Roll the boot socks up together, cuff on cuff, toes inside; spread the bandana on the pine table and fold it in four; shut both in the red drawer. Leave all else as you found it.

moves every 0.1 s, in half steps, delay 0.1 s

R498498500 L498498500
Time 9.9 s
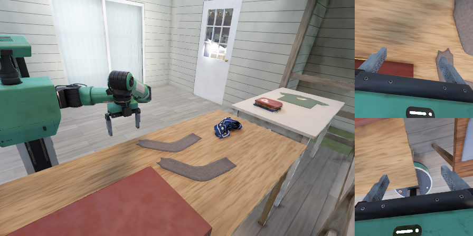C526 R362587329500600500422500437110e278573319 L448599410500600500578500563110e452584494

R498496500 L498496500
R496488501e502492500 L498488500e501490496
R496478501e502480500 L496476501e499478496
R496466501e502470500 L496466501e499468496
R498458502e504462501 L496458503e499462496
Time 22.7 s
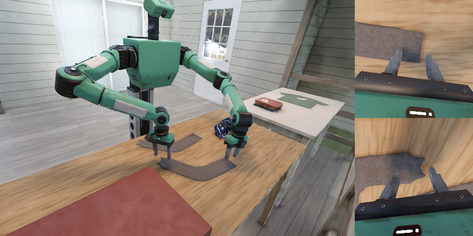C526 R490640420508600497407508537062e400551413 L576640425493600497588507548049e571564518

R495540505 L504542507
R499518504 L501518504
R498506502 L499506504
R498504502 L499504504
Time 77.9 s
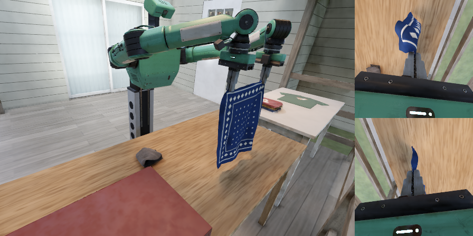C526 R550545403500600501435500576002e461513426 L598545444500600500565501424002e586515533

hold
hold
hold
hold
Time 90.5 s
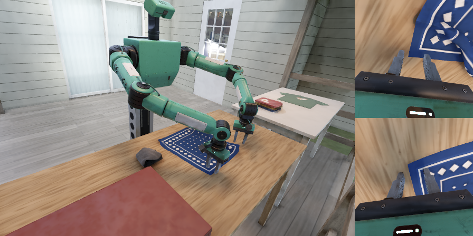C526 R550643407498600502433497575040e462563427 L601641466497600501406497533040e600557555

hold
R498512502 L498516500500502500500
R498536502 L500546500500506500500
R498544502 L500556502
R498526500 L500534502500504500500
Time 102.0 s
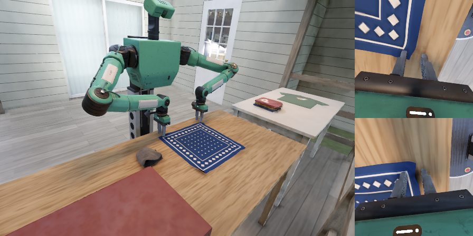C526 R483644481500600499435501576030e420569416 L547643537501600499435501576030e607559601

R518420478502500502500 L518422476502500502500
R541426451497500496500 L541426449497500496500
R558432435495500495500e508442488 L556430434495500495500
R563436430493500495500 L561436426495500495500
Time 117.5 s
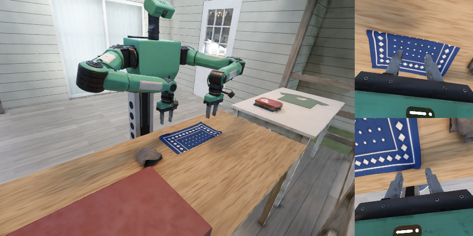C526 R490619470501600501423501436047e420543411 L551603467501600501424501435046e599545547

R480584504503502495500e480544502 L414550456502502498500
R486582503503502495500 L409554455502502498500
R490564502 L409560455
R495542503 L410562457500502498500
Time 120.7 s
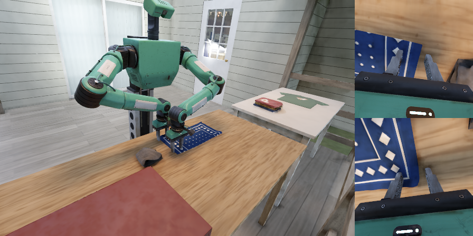C526 R486647471504600504422506437047e416559413 L508646444505600505423506437046e561569513

R500510502 L500514502
L500512502
R500506502 L500510502
L500506502
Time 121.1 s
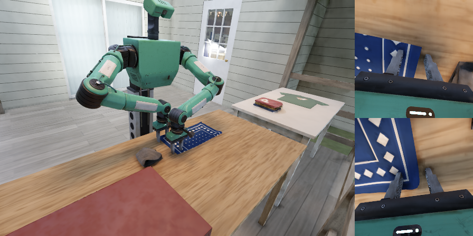C526 R486648471503600503422504437047e418560414 L508647444504600503423505437045e560570513

R500504502504500497491 L500506502502500498493
R501504504 L502504502
R506502509504500497486 L503504505502500498484
R510502510 L510504510
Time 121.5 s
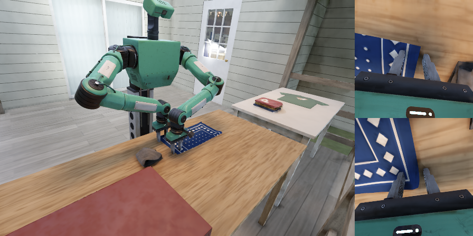C526 R486648470504600504422505438030e417560414 L507647443504600503422505437030e560570513

R513502512502500498490 L515502513502500498490
R513502514 L517502515
R510500510502500500490 L513502514502500500490
R510502508500500500490 L511504512502500500490
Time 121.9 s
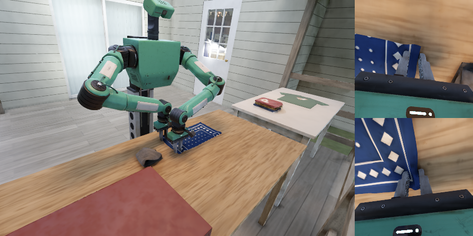C526 R488648472504600504422506438012e419561414 L509647445504600504422506437013e562570514

R510502510500500500494 L513504512502500500493
R513502516500500500494 L517504515500500498493
R513502514 L517504515
R508502511 L512504510
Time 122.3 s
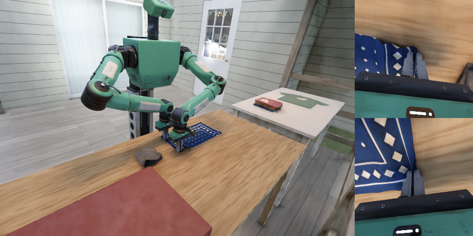C526 R490648474504600504422506438002e422562414 L511647447505600504422506437005e564570515

hold
hold
hold
R501482506498500502500 L507486505498500502500
R506462507497500505500 L511466506497500505500
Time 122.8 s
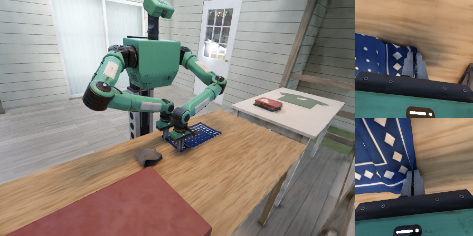C526 R491648474504600504422506438002e423562414 L512647447505600504422506437005e565570516

R507448507495498507500 L512450508495500507500
R506450507495498505500 L510450508495500507495
R503466505496500503500 L505466505
hold
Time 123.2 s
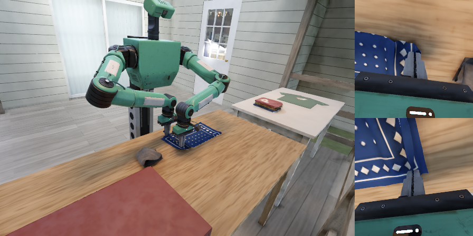C526 R492639475501600501422501437002e427558414 L514639448501600501422501437002e571566519

hold
hold
hold
hold
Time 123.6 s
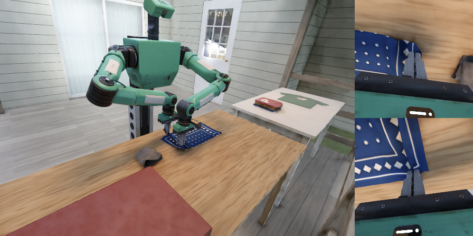C526 R492638475500600501422501437002e428557414 L514638448500600501422501437002e571566519

hold
R500506502 L500506502
R498514502502500498500 L498514500500500498500
R496526501504500497500 L496524501501500496500
R496530499503500495500 L496530501
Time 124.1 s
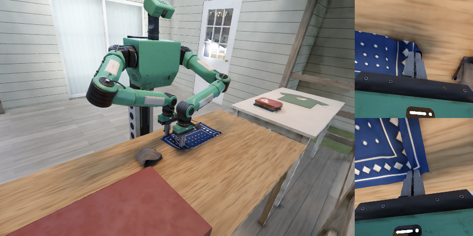C526 R492640475501600501422502437002e427558414 L514640448501600501422501437002e571566519

R496528501503500495500 L498528500502500498500
R498520500503500495528 L500518500502500498500
L500508502
R500502502
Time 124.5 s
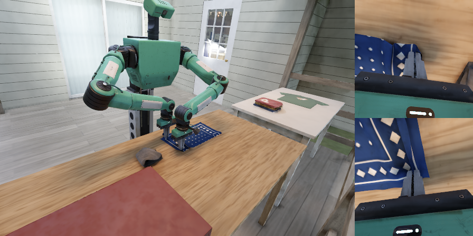C526 R492645475504600504422506437013e424561414 L514645448503600503422504437002e568569517

hold
R498498502
R491498498
R484498491502500498500
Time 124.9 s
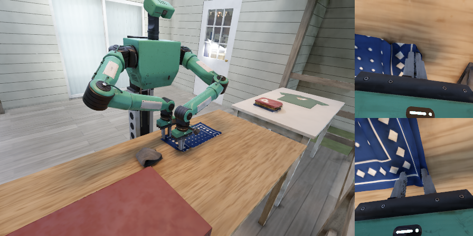C526 R491645475504600504422506437030e423561414 L514645448503600503422504437002e568569517

R476496482
R471492477503500495514
R479482486503500495500
R491474496503500495516
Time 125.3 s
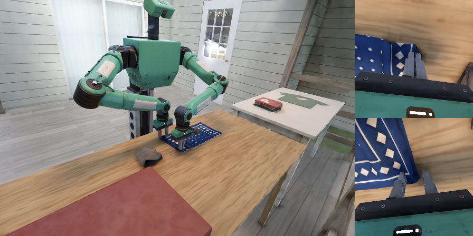C526 R486644470507600506423510438044e413559413 L514645448503600503422504437002e568569517

R505474505504500497500
R510482510
R508490509
hold
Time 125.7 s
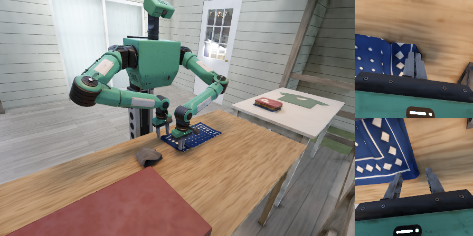C526 R487640471509599508423512438050e412557413 L514645448503600503422504437002e568569517

R500498502
Re504492497 L498498502
hold
hold
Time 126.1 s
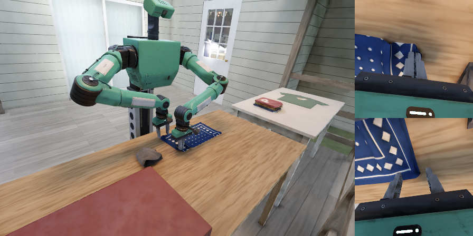C526 R487640471509599508423512438050e413557413 L514645448503600503422504437002e568569517

hold
hold
R502502502
R504506501498500500503
R506508501
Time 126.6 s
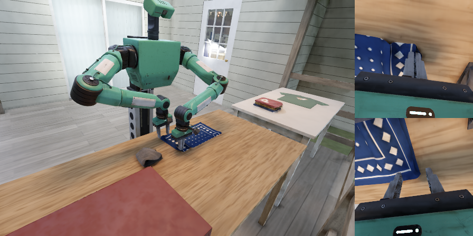C526 R488641471509599507423511438050e414557413 L514645448503600503422504437002e568569517

R506508501
R504504501
hold
hold
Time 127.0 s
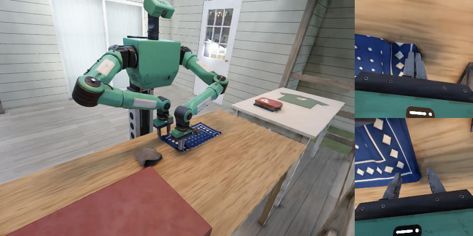C526 R489642471508599507423511438053e415558413 L514645448503600503422504437002e568569517

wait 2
R500512502
R500536502
R501544504
R499528504
R500514502
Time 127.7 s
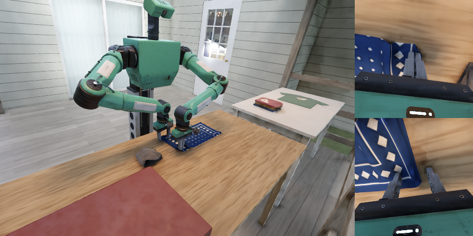C526 R489647471508599507423510438053e416561414 L514645448503600503422504437002e568569517

R500510502
R500506502
hold
R500504502502500498492
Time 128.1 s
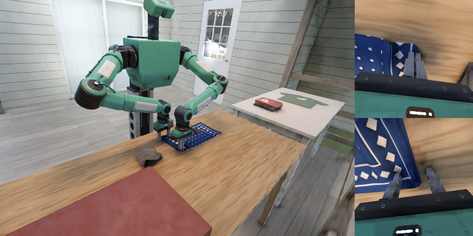C526 R489647471507600506423510438053e416561414 L514646448503600503422504437002e568569517

R501504504
R508502509504500497490
R511502512
R513502512502500498490
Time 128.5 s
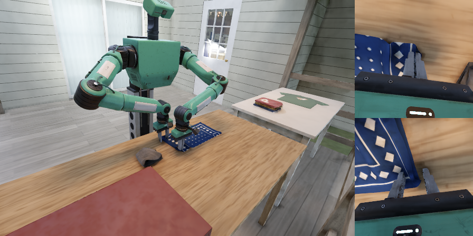C526 R488648470507600506422509438038e416561414 L513646448503600503422504437002e568569517

R510502510
R508502511502498498490
R508502511
R508502509500500500490
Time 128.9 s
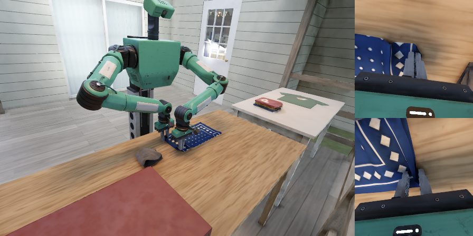C526 R490648472508599507423510437019e418562414 L514645448503600503422504437002e568569517

R510502508500500500490
R511502512500500498495
R515504515502500498495
R513504514
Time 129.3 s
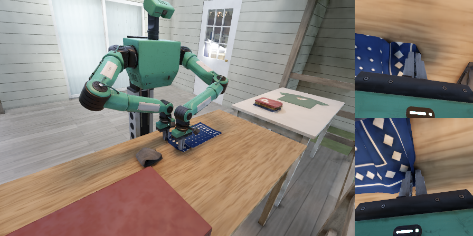C526 R492648473508599507423510438003e420562414 L514645448503600503422504437002e568569517

R508504509
hold
hold
hold
hold
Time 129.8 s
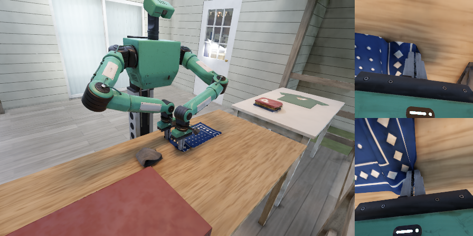C526 R494648475509599507423511438003e422563415 L514645448503600503422504437002e568569517

hold
R500480502495500505500 L500482502498500502500
R503458504490500510500 L500466502
R507442505488500513500 L500454502496500503500
R505444505490500512500 L500458502496500503500
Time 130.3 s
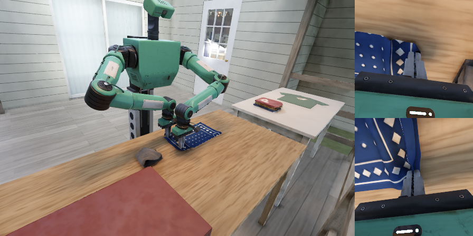C526 R494643475504600503422505437002e425561414 L514641448502600502422503437002e569568518

R501462504 L500472502
L500490502500500502500
L498498502
hold
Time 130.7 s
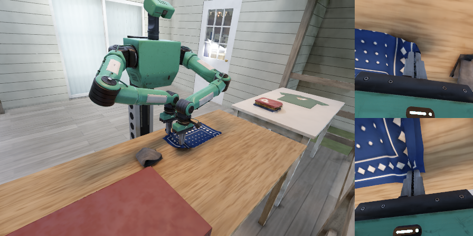C526 R495637475500600500422500437002e430557414 L514637448500600501422501437002e571565518

hold
hold
hold
hold
R496508499 L500506500
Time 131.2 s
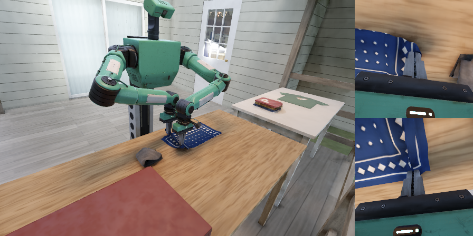C526 R495637475500600500422500437002e430557414 L514637448500600501422501437002e571565518

R491518494 L498516500500500498500
R483528489502500498500 L494526499502500498500
R481536488503500495500 L491534498503500495500
R484534491503500495500 L491532496503500495500
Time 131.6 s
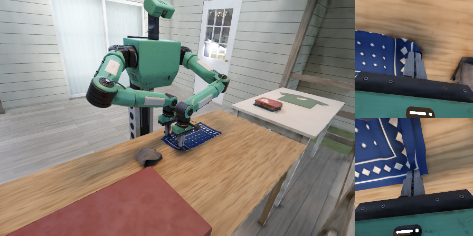C526 R492642473501600501422502437002e425559414 L513642447502600502422503437002e568567517

R491526494503500495528 L493524497503500495528
R496514501 L498512500
R500504502 L500504502500500498500
hold
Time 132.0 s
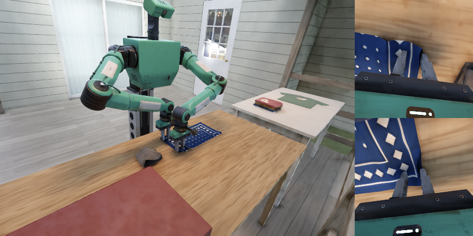C526 R491646472504600503422505437030e422561414 L512646446504600504422506437030e565569515

R498498500 L498498502
R491498496 L491498498
R483496489 L483496489500500500503
R476492482 L474492481
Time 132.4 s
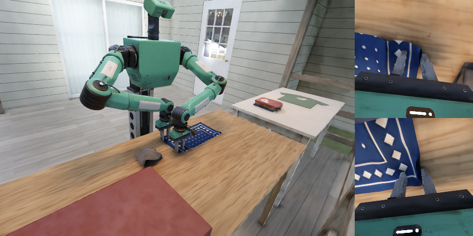C526 R490646471504600503422505437030e421561414 L511646445504600504422506437030e564569515

R472488481500500500511 L469488480498500502509
R482480489498502502500 L483480489
R496472503497502505504e509480496 L500474502496502503500
R511478514 L515478511496502503500
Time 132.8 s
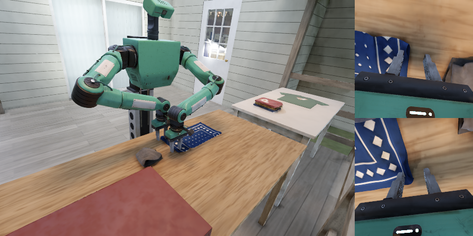C526 R485643468503600502422504438044e414558413 L506643442503600503422505437041e560568512

R516488519 L517488515
L510496510
R501498506498500500500 L501498504500500500503
hold
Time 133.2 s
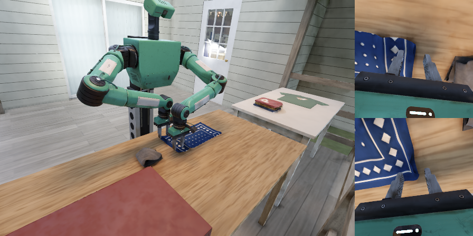C526 R487641470502600502422502438044e419557413 L509641444502600502422503438041e564567514

hold
hold
hold
hold
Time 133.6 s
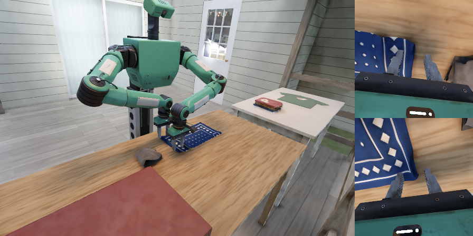C526 R487641470501600501422502438044e419557413 L509641444502600502422503438044e564567514

R502502502
R504506501
R505508503
R505506503
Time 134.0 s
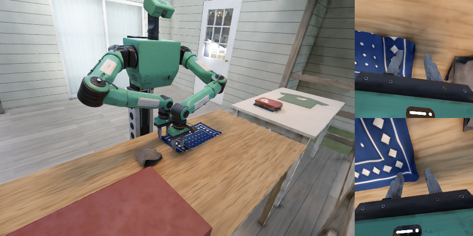C526 R488642470502600501422502438044e419557413 L509641444502600502422503438044e564567514

hold
R502500502
hold
hold
R499502504 L501504504
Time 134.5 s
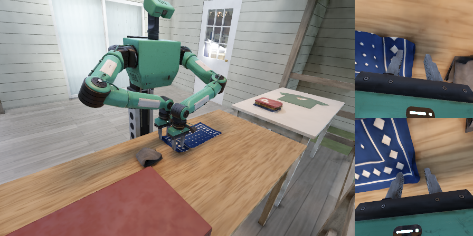C526 R488643470502600501422502438044e420558413 L509641444502600502422503438044e564567514

R499524504 L504530507
R500544502 L506554509
R500538500 L506548507
R500518502 L503522504
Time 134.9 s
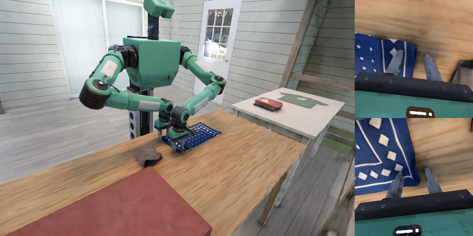C526 R489648470502600501422502438043e421561414 L509648444502600502422503438044e563571515

hold
R498510500 L501512504
R498508500 L501510504
R500506500498502502492 L501508504500502500492
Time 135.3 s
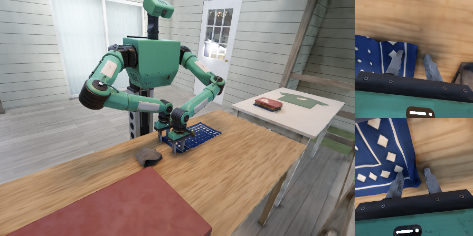C526 R488648470503600502422503438044e420561414 L509648444502600502422503438044e563571515

R500506502 L503506504
R500504502498500502489 L503506505500500500485
R500504502 L503506504
R500504502498500502490 L501506504500500502490
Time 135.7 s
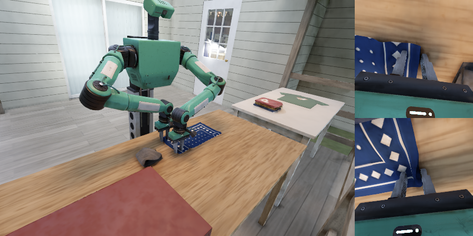C526 R489648471502600502422503438028e421561414 L510648445503600502422503438029e564571515

R500506502498500502490 L503504505
R500506502498500502490 L503506505500500502490
R500506502498500500490 L503506505500500500490
R500506502498500500495 L503506504500500500494
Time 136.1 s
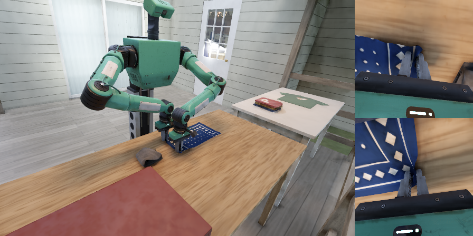C526 R489648471502600501422502438011e422562414 L510647445502600502422503438012e564571515

R500506502500500500495 L503506504500500500494
R501506504 L503506505
hold
hold
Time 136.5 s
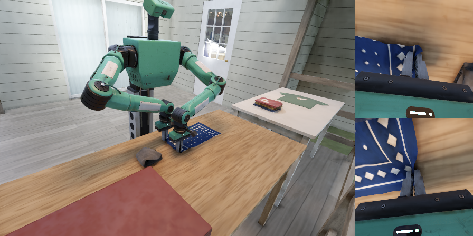C526 R489648471502600501422502438004e422562414 L511647445502600502422503438006e564570515

hold
R503492504498502502490 L503494505498500502500
R503478504 L504480507
R505458505498500502500 L505458505498500502500
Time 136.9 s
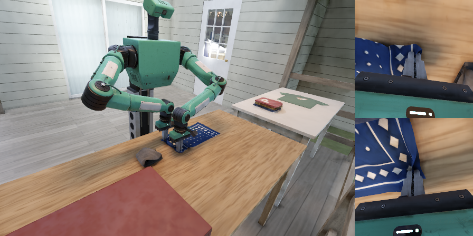C526 R490646471501600501421501438002e423561414 L511646446502600501422502438002e566570516

R506444507498500502500 L503444505498500502500
R506446507 L502448508498500502500
R503460505 L503462505498500502500
R501480504 L503480504
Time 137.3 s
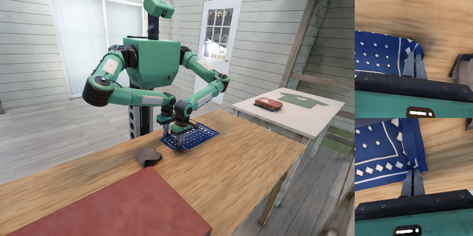C526 R491637472500600500421500438002e424557413 L512637447500600500422500438002e569566517

hold
hold
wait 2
R498510502 L496508501
R496522499 L494520499
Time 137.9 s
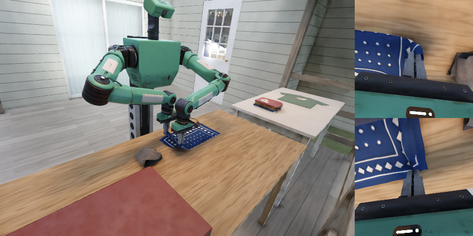C526 R491636472500600500421500438002e424556413 L512636446500600500422500438002e569565517

R493536497502500500500 L491534496502500498500
R493542495502500498500 L489540494
R491538498501500496500 L491536496502500498500
R494528499501500496528 L496528499502500498528
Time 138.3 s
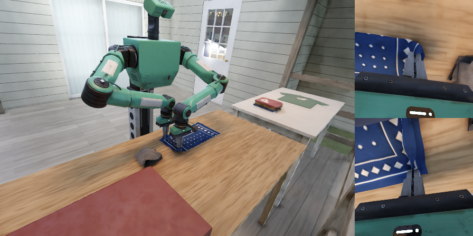C526 R490642471500600501421501438002e422559414 L510642445501600501422501438002e566568516

R498516500 L498514502
hold
hold
R499496504 L500498502
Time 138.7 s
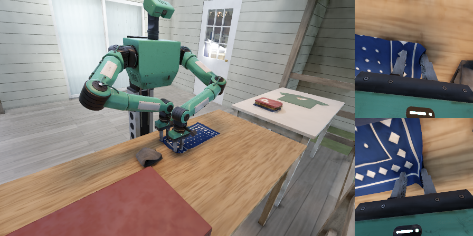C526 R489647471502600502421503438030e420561414 L510646445502600502422503438030e564570515

R491496498 L493498497
R486498491 L484498491
R476498484 L474496483
R472494481500500500509 L471492479500500498509
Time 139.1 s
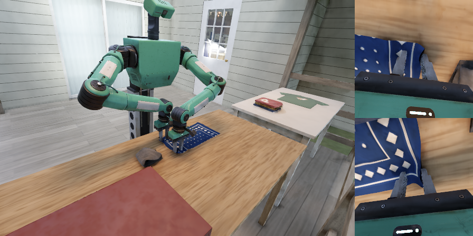C526 R488646470502600502421503438030e418561414 L508646444502600502422503438030e563570514

R479482486 L481482486
R493474495500500500523 L493474495500500500518
R510474510 L508476509
R522480518500500500512e530490498 L518484517500500500507
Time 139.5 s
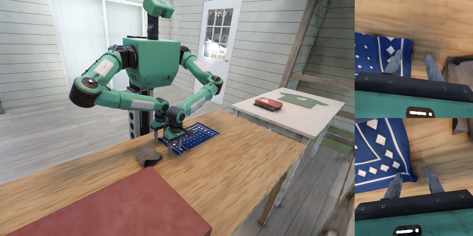C526 R483643466503600502421503438058e412558413 L504643440502600503422504438051e559569511

R524488520 L520490518
R520494516500498500500 L515494515500498500500
R508498511 L508496509
hold
